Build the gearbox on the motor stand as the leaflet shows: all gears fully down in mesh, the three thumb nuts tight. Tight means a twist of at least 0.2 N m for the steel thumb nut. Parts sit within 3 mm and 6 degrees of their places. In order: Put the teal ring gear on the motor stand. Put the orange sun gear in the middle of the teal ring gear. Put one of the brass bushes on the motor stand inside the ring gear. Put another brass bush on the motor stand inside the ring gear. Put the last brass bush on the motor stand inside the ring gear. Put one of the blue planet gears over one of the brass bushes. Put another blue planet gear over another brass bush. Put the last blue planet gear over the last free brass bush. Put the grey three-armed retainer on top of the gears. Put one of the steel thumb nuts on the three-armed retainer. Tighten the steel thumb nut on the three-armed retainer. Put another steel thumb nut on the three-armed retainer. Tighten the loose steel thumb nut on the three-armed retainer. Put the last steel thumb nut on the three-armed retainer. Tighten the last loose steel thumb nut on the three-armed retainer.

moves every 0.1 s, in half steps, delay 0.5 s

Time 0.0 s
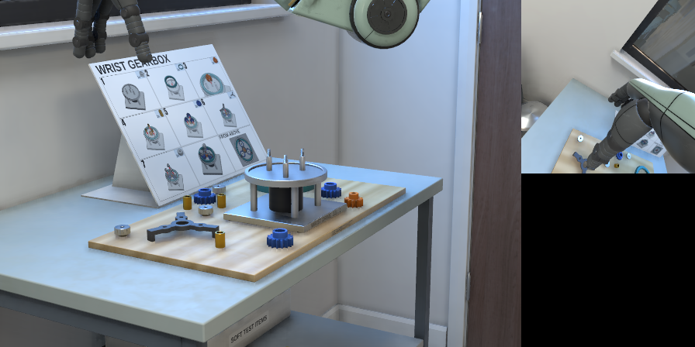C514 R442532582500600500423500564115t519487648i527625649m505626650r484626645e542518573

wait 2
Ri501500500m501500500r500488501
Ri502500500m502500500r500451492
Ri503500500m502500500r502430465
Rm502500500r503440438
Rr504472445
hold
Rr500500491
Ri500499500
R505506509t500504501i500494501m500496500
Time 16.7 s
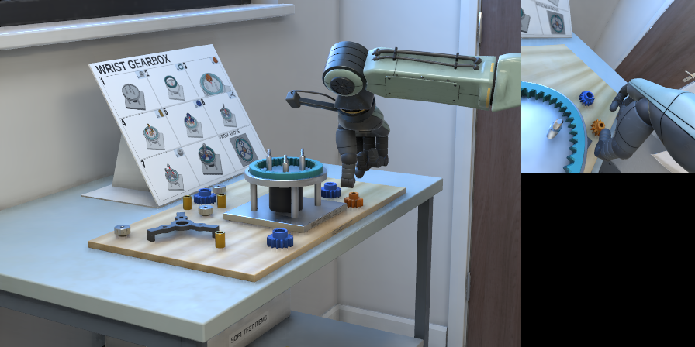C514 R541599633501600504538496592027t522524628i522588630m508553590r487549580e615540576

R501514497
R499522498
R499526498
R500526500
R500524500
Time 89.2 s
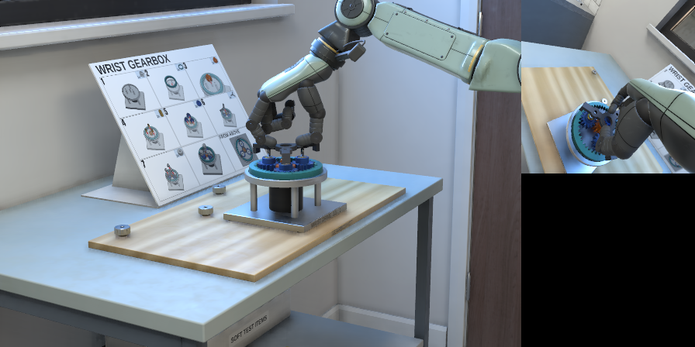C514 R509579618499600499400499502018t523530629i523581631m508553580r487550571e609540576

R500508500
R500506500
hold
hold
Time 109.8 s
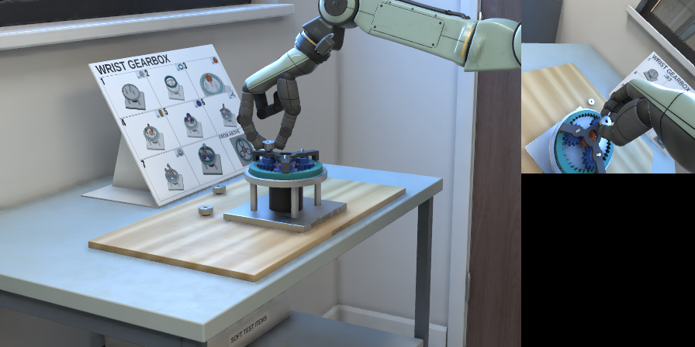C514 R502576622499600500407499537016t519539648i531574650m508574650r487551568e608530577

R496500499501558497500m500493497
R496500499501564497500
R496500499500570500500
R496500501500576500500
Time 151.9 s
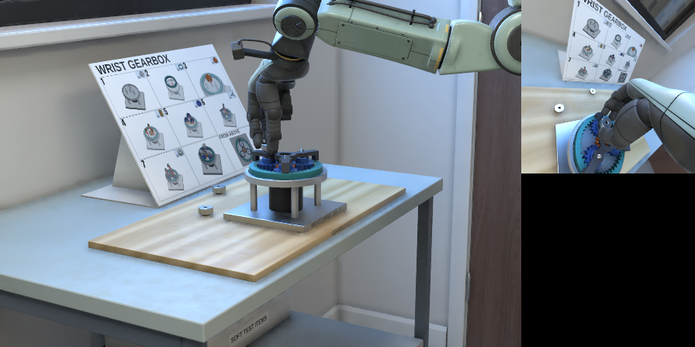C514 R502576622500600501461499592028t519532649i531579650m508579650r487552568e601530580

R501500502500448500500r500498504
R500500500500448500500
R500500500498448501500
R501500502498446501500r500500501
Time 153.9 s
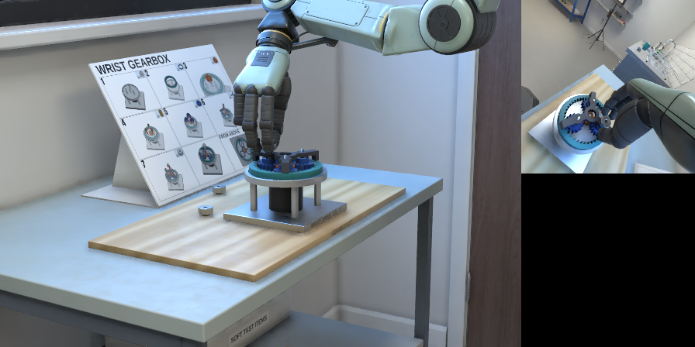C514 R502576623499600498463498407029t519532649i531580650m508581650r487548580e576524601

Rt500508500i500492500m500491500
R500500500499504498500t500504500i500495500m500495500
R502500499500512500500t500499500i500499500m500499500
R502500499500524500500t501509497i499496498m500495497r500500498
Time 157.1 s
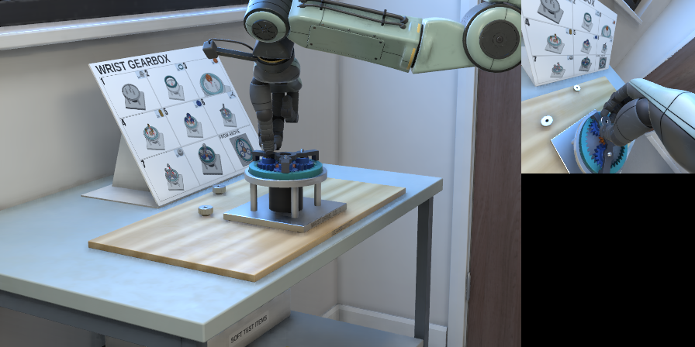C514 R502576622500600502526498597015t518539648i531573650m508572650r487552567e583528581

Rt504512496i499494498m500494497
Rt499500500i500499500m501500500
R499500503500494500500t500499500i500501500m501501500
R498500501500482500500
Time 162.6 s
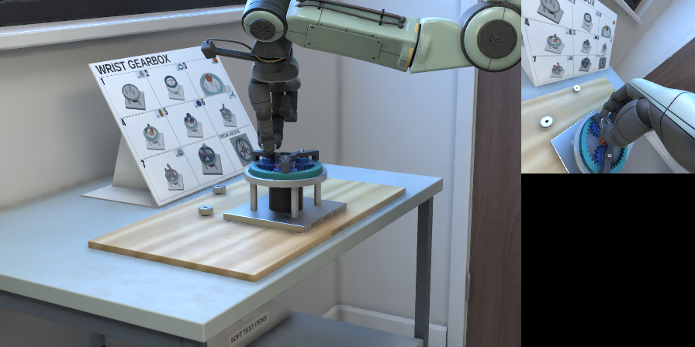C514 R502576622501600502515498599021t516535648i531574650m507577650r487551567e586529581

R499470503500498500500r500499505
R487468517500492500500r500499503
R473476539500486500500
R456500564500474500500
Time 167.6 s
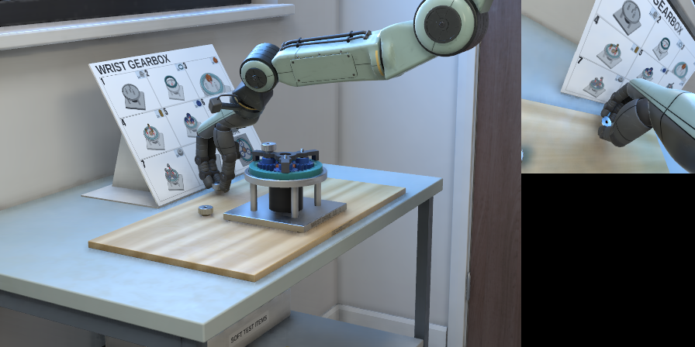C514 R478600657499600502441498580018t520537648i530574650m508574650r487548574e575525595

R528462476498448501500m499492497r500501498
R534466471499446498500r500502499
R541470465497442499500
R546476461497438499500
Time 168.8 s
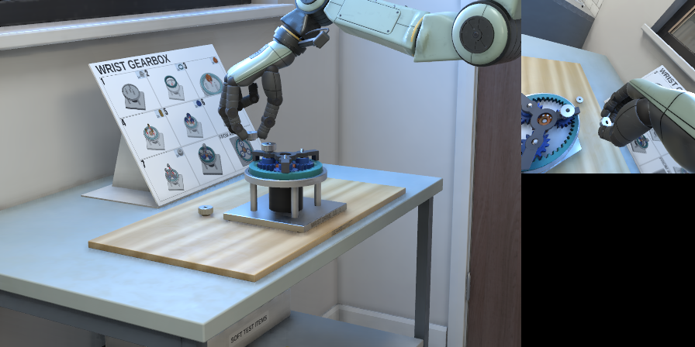C514 R498573639498600501403498475017t520537648i530573649m508573650r487552568e589528594

R524530479497464497500
R508526493497484497500
R502514499
R500504500
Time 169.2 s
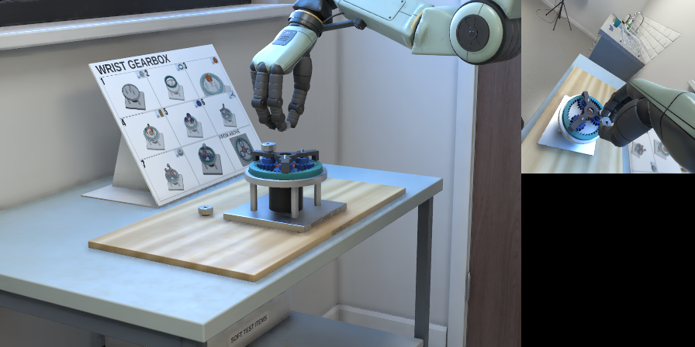C514 R512568626497600500440498420017t520537648i530573649m508573650r487552568e588528595

R500500500500500500500
hold
hold
R501502497
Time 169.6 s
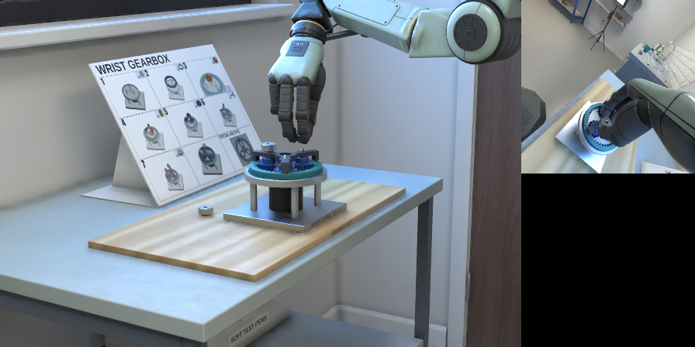C514 R517573623499600498459498409017t520537648i530573649m508573650r487552568e587527596

R501504497502500499500
R499506498
R499506498
R500506500
R500506500
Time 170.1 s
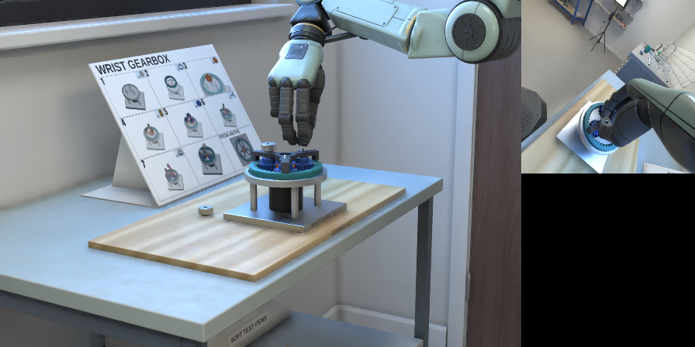C514 R517574622499600498459498409017t520537648i530573649m508573650r487552568e587527596

R500504500
hold
hold
R500502500500512500500t501517495i499493498m500490496r500500499
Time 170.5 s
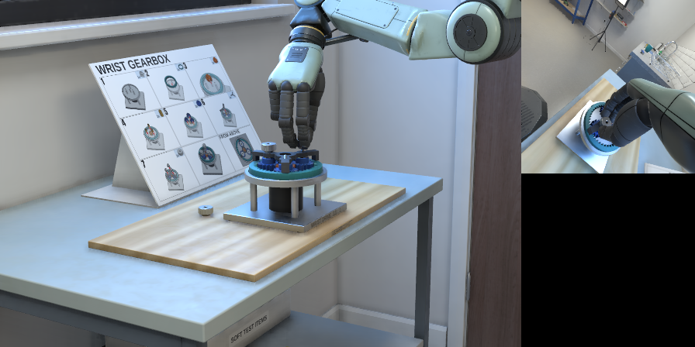C514 R517575622499600499459499409017t520537648i530573649m508573650r487552568e587528595

R500500500500528500500t501518495i499492498
R500500500500558500500
R500502500500586500500
R502502499500594500500t501517495i499493498
R500502500503590501500t501516496i499494498
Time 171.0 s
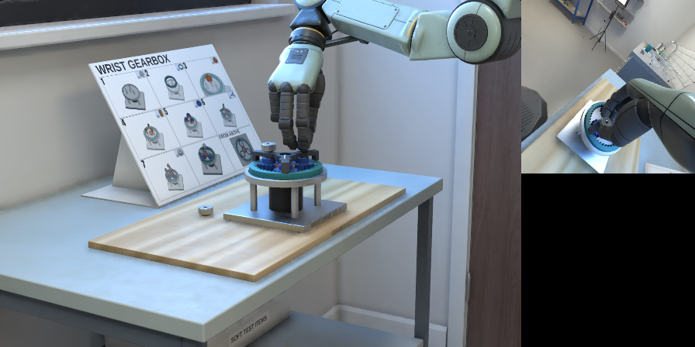C514 R517575622499600499458498409017t520537648i530573649m508573650r487552568e588528594

R500502500503582501500t501515496
R500502500501572502500t502515496m499491496
R500502500501566502500t502514496i499495498
R500502500503562501500
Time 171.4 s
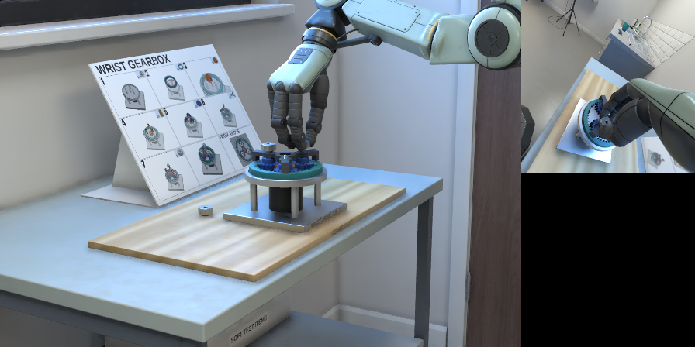C514 R517575622499600499420499440016t519537648i531573650m508573650r487552567e600530583

R500502500503558501500m500492497
R500502500500554500500t501515496
R500502500500552500500
R500502500502550499500i498494498m500491496
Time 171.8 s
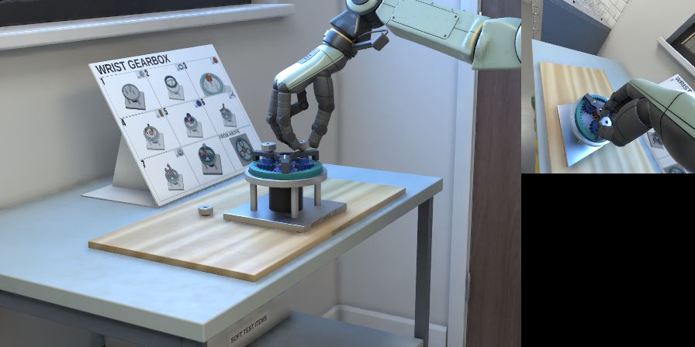C514 R517575622499600499400499495016t519537649i531573649m508573649r487552567e613530572

R499502498502548499500
R499502498500548500500
R500502500500550500500m499491496
R500502500500554500500
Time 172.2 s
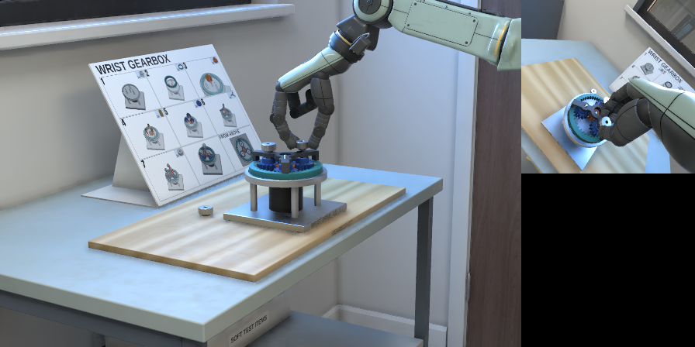C514 R517575622499600500407499538017t520537649i531573649m508573649r487552567e620529570

R500502500502558499500t502516495
R500502500502562499500
R498502501500566500500
R498502501499574498500
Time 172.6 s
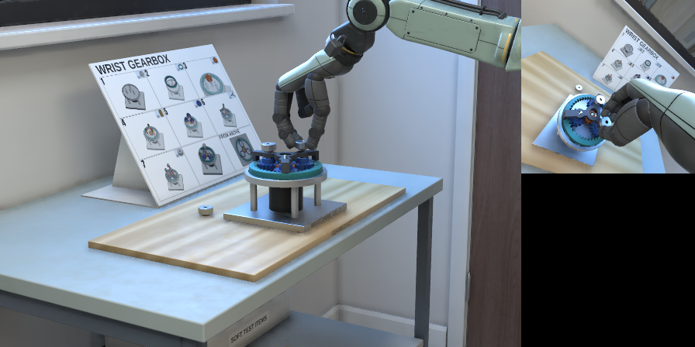C514 R516575622499600501428499569017t519537649i530573649m509573649r487552567e621529573

R498502501499580498500t502518495i499493498m500490496
R498502501499578498500i499492498
R499500503497568499500
R499500503497552499500
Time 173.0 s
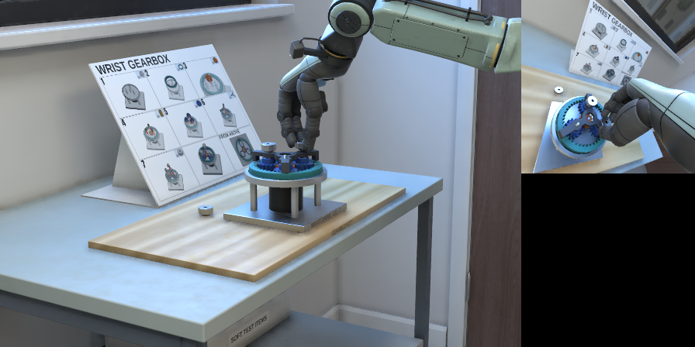C514 R516576622499600502465498594016t520537648i530573649m508573649r487552567e614530577

R498502501499526498500
Rt503517495i499495498
R500500500
Rt503515496m499491497
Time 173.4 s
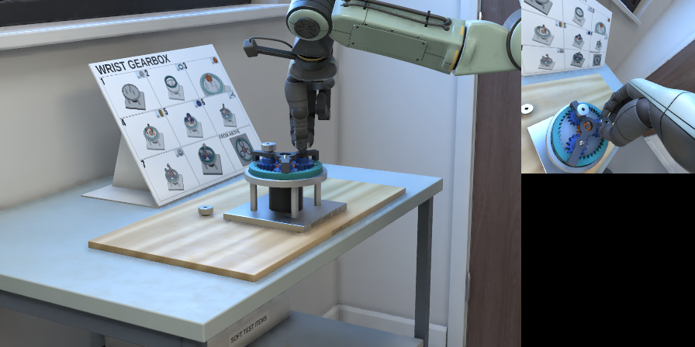C514 R516575622500600503522497597016t519537648i530573649m509573649r487552567e597530580

Rt501509498i499497499m499495498
Rt500502500i500499500m500499500
R499500498500494500500t499500500i500500501m500501500
R499500498500486500500t500499500i500501500
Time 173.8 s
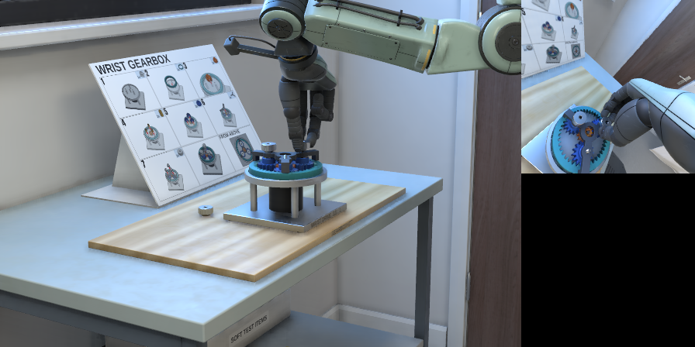C514 R516575622501600502539497592017t519537649i531572649m509572649r487552567e593530580

R499502498498468501500m500501499
R500502500498438501500t500499499i500501499
R502500499500418500500t500496500i500504500m501504500
R502498499501416502500i500504500m501504500
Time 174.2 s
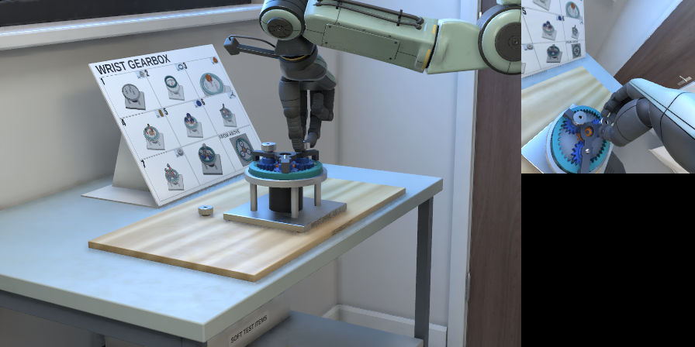C514 R516575622501600502538498592018t519536649i531573650m508573650r487552567e593530580

R502500499501422502500t500497500m501504500
R502500499501430502500t500499500m500503500r500499504
R500500500501436502500i500501500r500498506
R501500502501442502500t500501500m499501500r500499507
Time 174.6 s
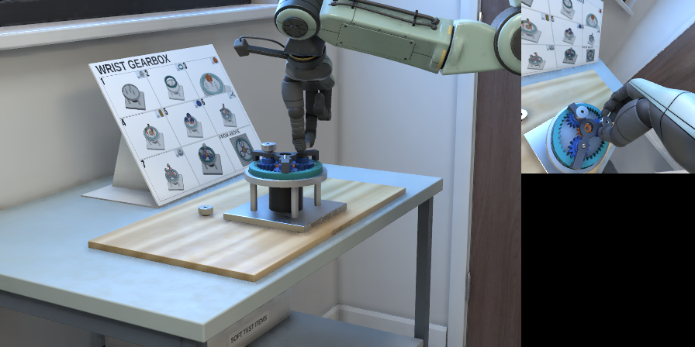C514 R516576622501600501504499600022t519534648i531575649m508575649r487552567e606530579

R503500501499448503500r500499507
R503500501499450503500r500499506
R501500502501450502500i500501500
R501500502501452502500r500499502
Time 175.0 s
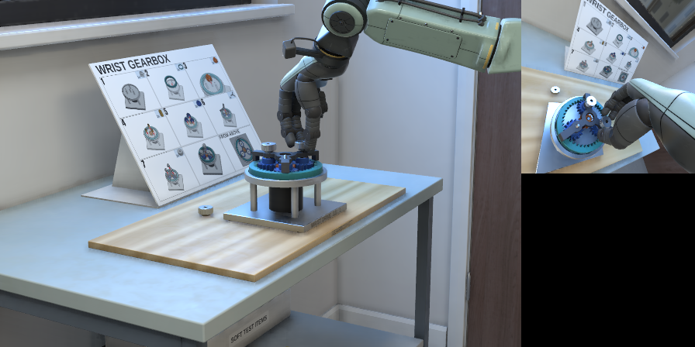C514 R517575622500600501449499586029t519531649i531579650m509580649r487551569e619529575

R500500500498452501500
R500500500498450501500r500500501
R501500502500448500500
R501500502500446500500
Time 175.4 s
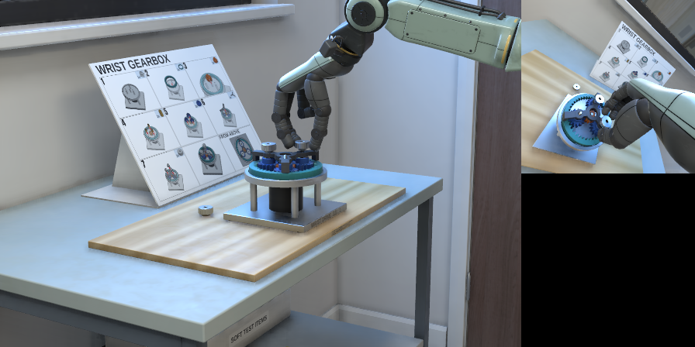C514 R517576622499600501419499559029t519532649i531579650m508580649r487549578e622529571

R501500502500442500500
R501500502500438500500
R499500503499430498500
R499500503499422498500
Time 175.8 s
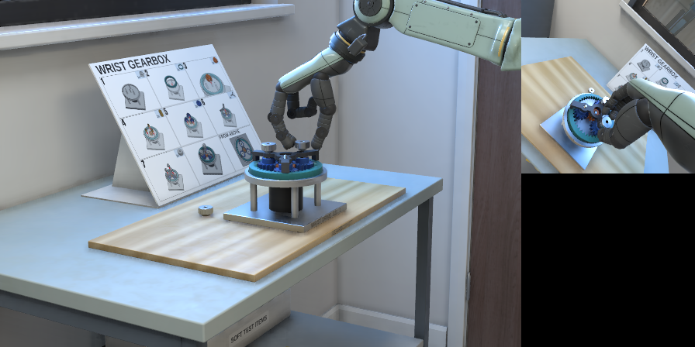C514 R517576622498600501403498525029t519532649i531580650m508580649r487548579e617529570

R499500503499414498500
R501500502499408496500
R501500502499412496500
R498500501499428496500
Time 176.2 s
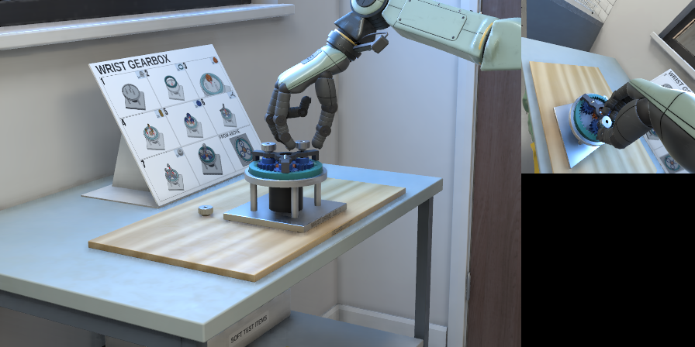C514 R517576622498600501402498479029t519532649i531580650m508580649r487549580e607530576

R498500501499454496500
hold
R502500499499496498500
hold
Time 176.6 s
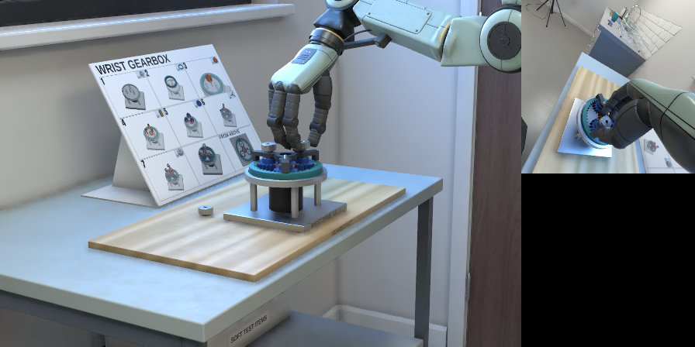C514 R517575622498600500436499424029t519532649i531580650m508580649r487549580e593529591

Ri500501500
Rt500504500i500497500m500497500
R500498500500502500500t500505500m500496500
R500498500i500496500m500496500
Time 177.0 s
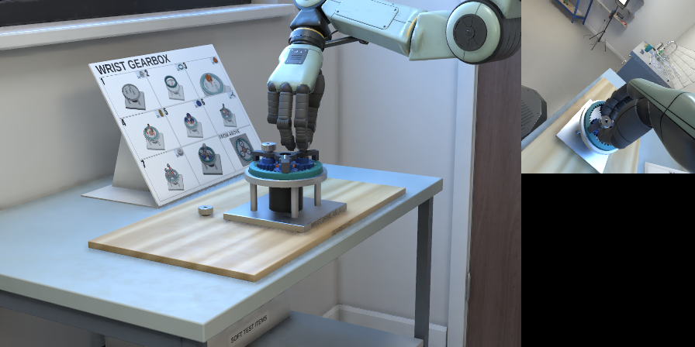C514 R517576622499600499459499409029t519532649i531580650m508580649r487549580e587528595

Rt500504500i500496500m500496500
R500500500500508500500t500504500i500496500m500496500
R500500500500518500500t500499500i500496500m500501500
R500500500500544500500t501506498i499498499m500498499
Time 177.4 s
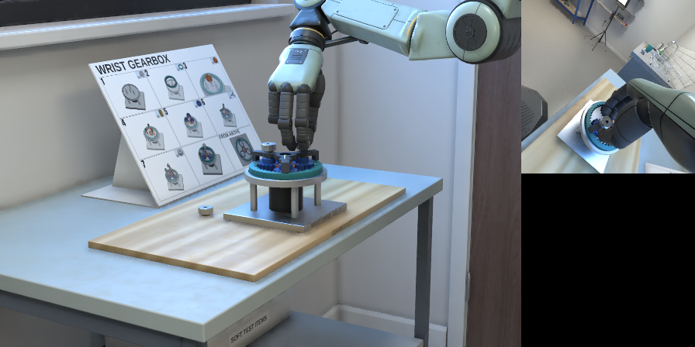C514 R517576622499600499460499409026t519534649i531579650m508579649r487549580e587528595

R502502499500576500500t502516495i499495498m499493497r500500497
R502500499500592500500t503521493i498492497m499490496r500500496
R501500497500592500500t503524492i498489497m499490496
R499500498501584502500m500489496r500500497
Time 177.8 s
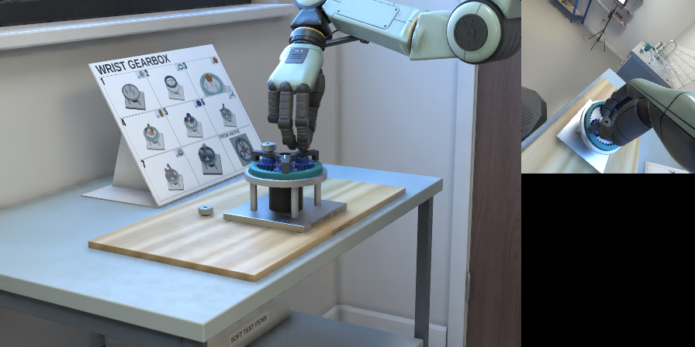C514 R517575622499600499455498411019t519537649i531575650m508576650r487549580e589528594

R499500498503574501500t503523492i498488496r500500497
R499500498503568501500m500491496r500500497
R499500498503564501500t503522492i499489496r500500497
R499500498503560501500t503520493i499491497m500492497r500501497
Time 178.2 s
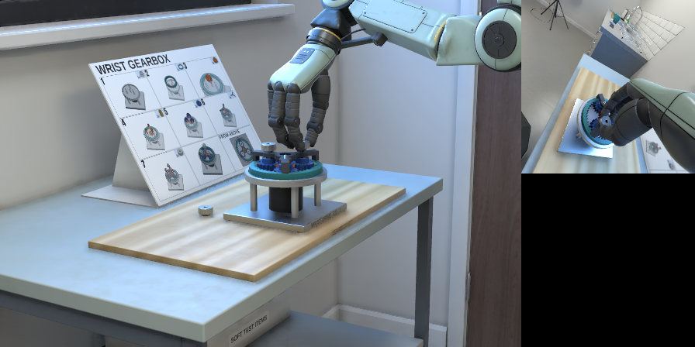C514 R517575622500600498414499449016t519539648i531575649m508575649r487549576e603530581

R497500499503554501500r500501497
R497500499500552500500r500501497
R497500499500550500500t502520494
R497500499502548499500t502519494r500501498
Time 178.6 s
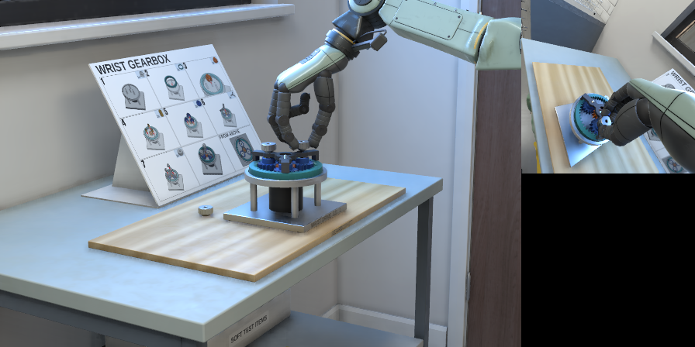C514 R517575622499600499400499503016t519539648i530574649m508574649r487549573e614530571

R497500499502548499500
R497500499502550499500
R497500499502552499500
R496500501500556500500
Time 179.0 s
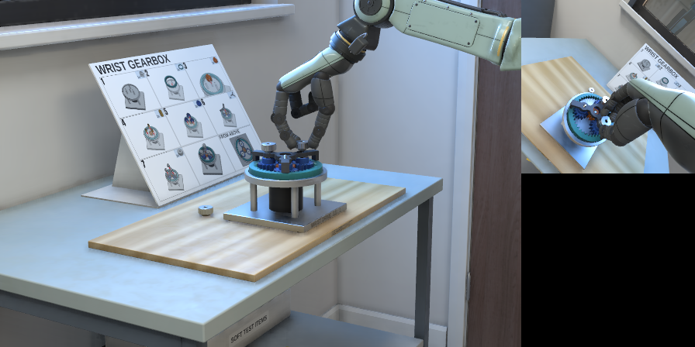C514 R517575622499600500410499543016t519539648i531574649m508574649r487550569e621529570

R496500501500560500500t504518494m500493497r499501500
R496500501501564497500i498492497
R496500501501570497500
R496500501499578498500
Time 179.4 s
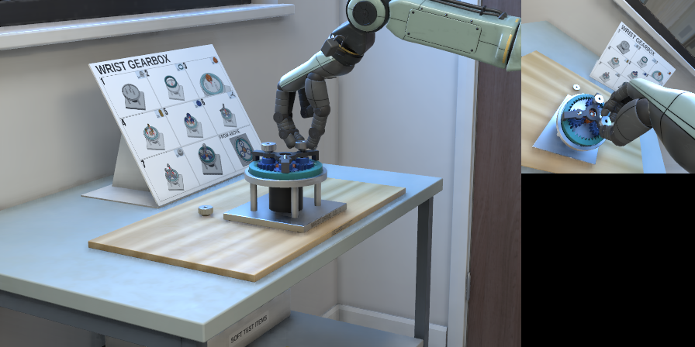C514 R517575622499600501432499573016t518539648i531574649m508574649r487551568e621529573

R496500501499584498500
R496500501499574498500t504521493
R496500501499560496500i498491498m499493497
R497498503499536496500
